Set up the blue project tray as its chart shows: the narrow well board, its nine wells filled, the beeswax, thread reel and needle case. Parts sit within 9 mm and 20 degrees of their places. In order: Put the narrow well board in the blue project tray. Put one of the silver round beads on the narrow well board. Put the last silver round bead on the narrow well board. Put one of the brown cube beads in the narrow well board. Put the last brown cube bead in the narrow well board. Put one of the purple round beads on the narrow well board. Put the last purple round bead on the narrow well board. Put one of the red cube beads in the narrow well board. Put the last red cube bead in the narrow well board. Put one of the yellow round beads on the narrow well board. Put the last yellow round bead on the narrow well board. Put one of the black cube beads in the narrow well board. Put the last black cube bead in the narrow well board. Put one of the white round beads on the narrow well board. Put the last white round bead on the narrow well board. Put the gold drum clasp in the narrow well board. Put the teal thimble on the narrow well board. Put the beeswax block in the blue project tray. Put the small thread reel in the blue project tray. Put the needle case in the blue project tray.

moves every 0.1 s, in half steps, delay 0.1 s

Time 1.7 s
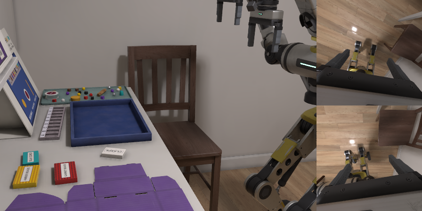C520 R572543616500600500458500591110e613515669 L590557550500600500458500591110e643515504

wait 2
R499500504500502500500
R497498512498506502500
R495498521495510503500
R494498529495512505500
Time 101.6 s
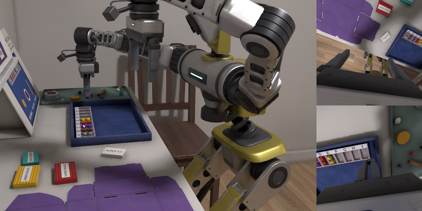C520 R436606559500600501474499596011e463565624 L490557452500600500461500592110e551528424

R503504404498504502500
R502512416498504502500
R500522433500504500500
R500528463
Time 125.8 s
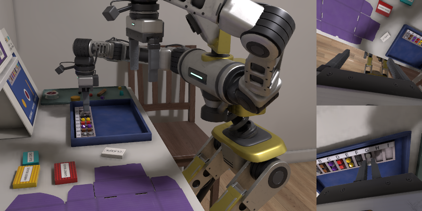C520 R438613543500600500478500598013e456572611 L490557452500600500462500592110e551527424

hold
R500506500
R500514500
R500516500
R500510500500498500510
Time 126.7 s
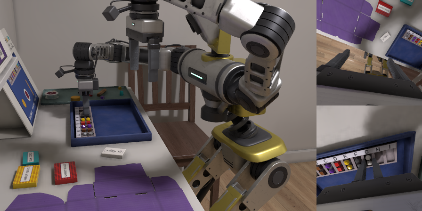C520 R438616543500600500478500597019e456574612 L490557452500600500462500592110e551527424

hold
R500478502
R497458505500502500509
R482452527500504500500
R464460552500506500500
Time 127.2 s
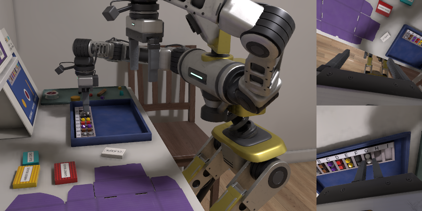C520 R438612543500600500478500598027e456572612 L490557452500600500462500592110e551527424

R452476571500508500500
R446490580500510498500
R443498582500510500500
R443500584500510500500e524496538
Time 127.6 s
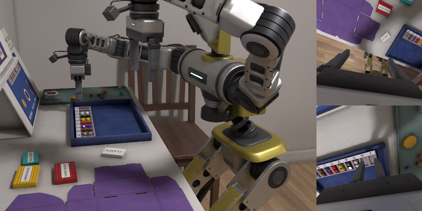C520 R428606557500600500484500599028e459571619 L490557452500600500462500592110e551527424

R443500584500510500500
R443500584500510500500
R443502582502510500500
R443500582502510500500
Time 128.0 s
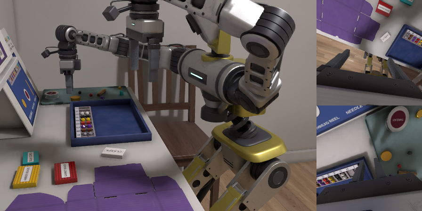C520 R416606575501600499491501600028e464571625 L490557452500600500462500592110e551528424

R443500582502508500500
R443500584500508502500
R443500584500510502500
R444500580502510502500
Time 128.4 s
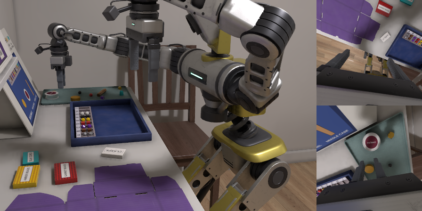C520 R404606593501600499498501600028e464571626 L490557452500600500462500592110e551528424

R448506570502508500500
R456512560502508500500
R473518537
R489520514502502502500
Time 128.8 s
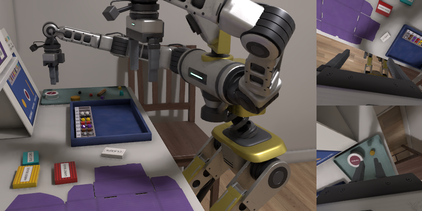C520 R393607608501600499504501600028e461570622 L490557452500600500462500592110e551528424

R496516501
R498510500
hold
hold
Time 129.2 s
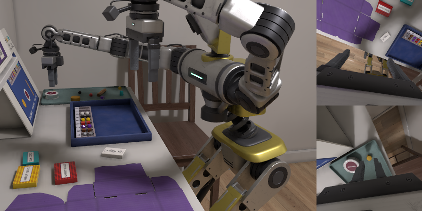C520 R391611610500600500505500600028e461571622 L490557452500600500462500592110e551528424

hold
R498518500
R498534500
R500536500
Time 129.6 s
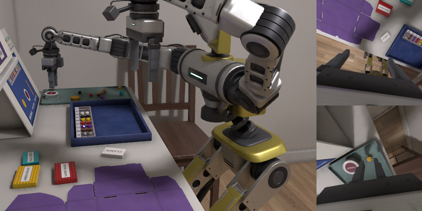C520 R391613610500600500505500600028e461571622 L490557452500600500462500592110e551528424

R500524498
hold
R500504500
hold
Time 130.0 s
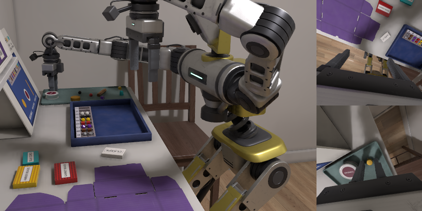C520 R391618610500600500505500600028e462573623 L490557452500600500462500592110e551528424

R500500500500500500472
hold
hold
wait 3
R500478500
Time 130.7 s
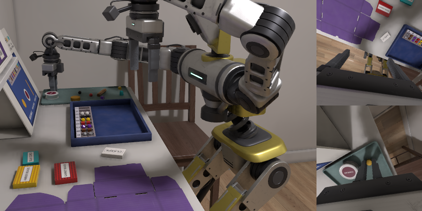C520 R391618610500600500505500600016e462573623 L490557452500600500462500592110e551528424

R503458497
R515446479
R532450456500496500500
R549468433
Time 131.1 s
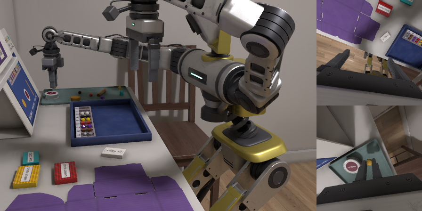C520 R393610608500600500505500600016e462571623 L490557452500600500462500592110e551528424

R561486417500496498500
R567498410498494498500e509500514
R567502408498494498500e508500510
R568502406498494500500
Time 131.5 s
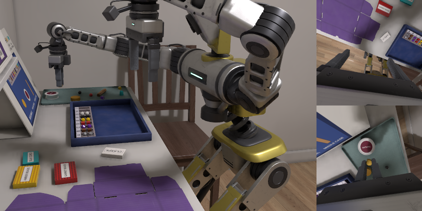C520 R404606592500600501501499600016e465571627 L490557452500600500462500592110e551527424

R568502406498494500500
R568500406498494498500
R568502406500496498500
R568502406500496498500
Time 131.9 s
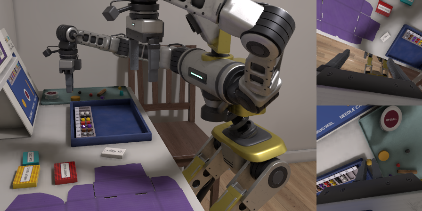C520 R419606572499600500497500600016e464571625 L490557452500600500462500592110e551527424

R564504412498494500500e478494462
R553514426498494500500e482496469
R541524443
R523528468498496498500
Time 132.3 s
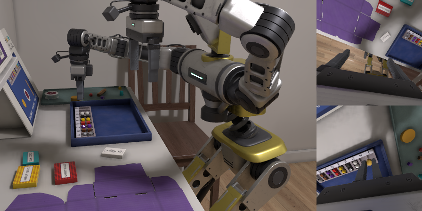C520 R432607554499600500494500600016e459570618 L490557452500600500461500592110e551528424

R508528490
R500520500
R498510502
hold
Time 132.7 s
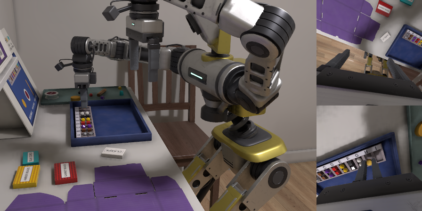C520 R435613550500600500492500600016e458572617 L490557452500600500462500592110e551528424

hold
R500500500
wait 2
R500508500
R500514500
R500514500
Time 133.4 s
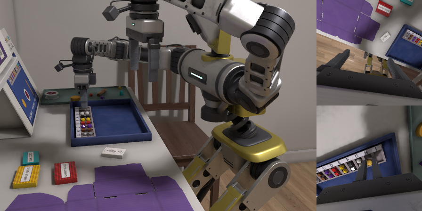C520 R435613550500600500492500600016e458573617 L490557452500600500462500592110e551528424

R500510500500500502510
R500506500500500502507
hold
hold
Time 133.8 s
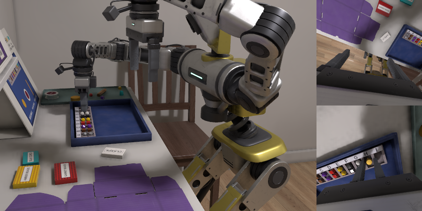C520 R435616550500600499492500600023e458574617 L490557452500600500462500592110e551528424

hold
hold
R500478500
R503458505500500500504
R516452528502498500500
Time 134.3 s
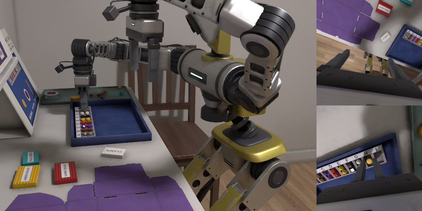C520 R435613550500600499492501600025e458573617 L490557452500600500462500592110e551528424

R528460557502496498500
R540476580500494498500
R545492594500494500500
R548500599500494500500
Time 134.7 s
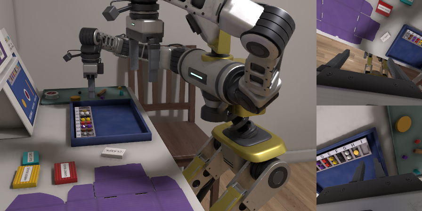C520 R441606563500600500489500599027e464571626 L490557452500600500462500592110e551528424

R550500599500494498500
R548500599500492498500
R548500599500492498500
R550500599500494500500
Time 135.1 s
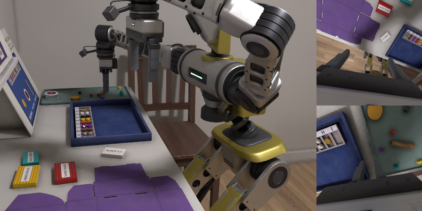C520 R452606584500600500483500599027e482573643 L490557452500600500462500592110e551528424

R548502597500494500500
R543504585502494498500
R534508569502494498500e579514521 Le500500500
R522516542
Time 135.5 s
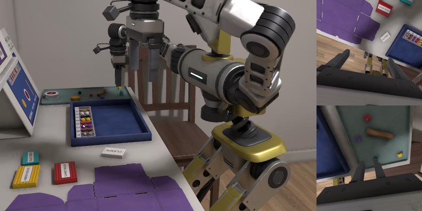C520 R461606603500600500479500598027e505574654 L490557452500600500462500592110e551528424

R510520521
R503516507
R500508502
hold
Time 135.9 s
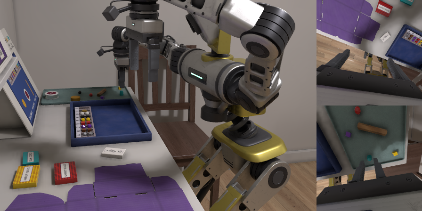C520 R463610608500600500478500598027e513576656 L490557452500600500462500592110e551528424

hold
hold
R500518498
R500534498
R500534500
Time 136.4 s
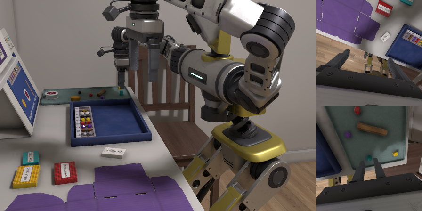C520 R463611608500600500478500598027e514575656 L490557452500600500462500592110e551528424

R500522500
R500510500
hold
hold
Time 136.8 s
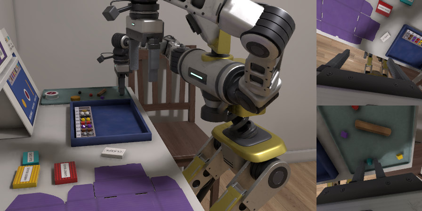C520 R463617608500600500478500598027e515575656 L490557452500600500462500592110e551528424

R500500500500498500474
hold
R500502500500500500500
hold
hold
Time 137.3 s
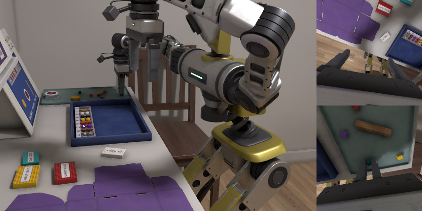C520 R463617608500600500478500597014e515575656 L490557452500600500462500592110e551528424

hold
R500478500
R497458495
R483450474
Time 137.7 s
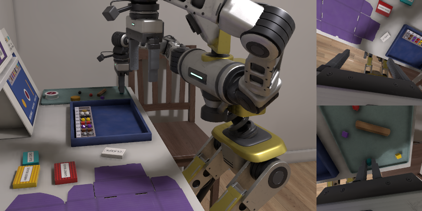C520 R463614607500600500478500597014e515575656 L490557452500600500462500592110e551528424

R468456450
R456472429
R450488418
R447498413
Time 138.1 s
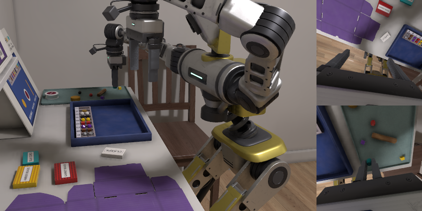C520 R456606596500600500478500597014e499574652 L490557452500600500462500592110e551528424

R448500411
R448500411e413492440
R447500413
R445500412
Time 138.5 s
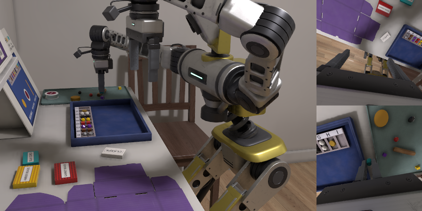C520 R445606577500600501478500598014e478572640 L490557452500600500462500592110e551528424

R447504415
R455514425
R466524441
R480528469
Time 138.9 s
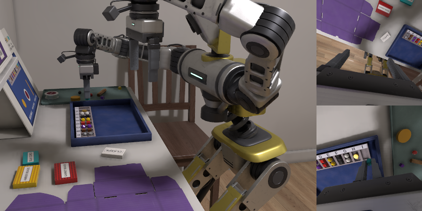C520 R435608560500600501478500598014e463571625 L490557452500600500462500592110e551528424

R492526490
R500518500
R500510502
hold
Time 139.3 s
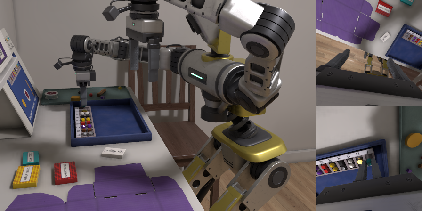C520 R433612557500600500478500598014e461573622 L490557452500600500462500592110e551528424

hold
R502500500
hold
R500502500
R500508500
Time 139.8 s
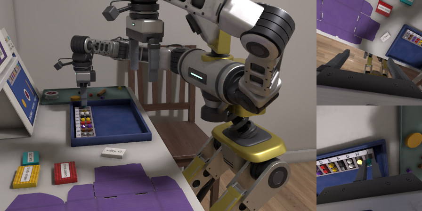C520 R433613557500600500478500597014e461573622 L490557452500600500462500592110e551528424

R500514500
R502514500
R500510500500500500510
R500506500500500500507
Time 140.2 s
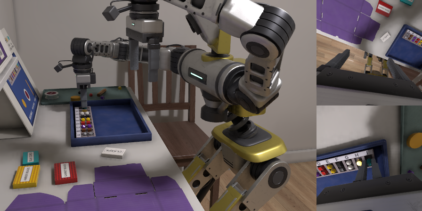C520 R433615557500600500478500597014e461574622 L490557452500600500462500592110e551528424

hold
hold
hold
hold
R500484500
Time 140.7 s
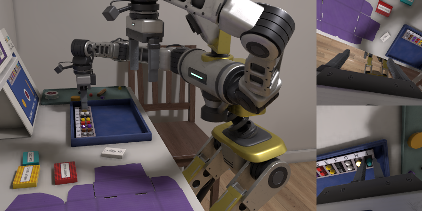C520 R433616557500600500478500597021e461575622 L490557452500600500462500592110e551528424

R500470500500504500531
R497464503500514500500
R494468511500524500500
R489474520500532500500
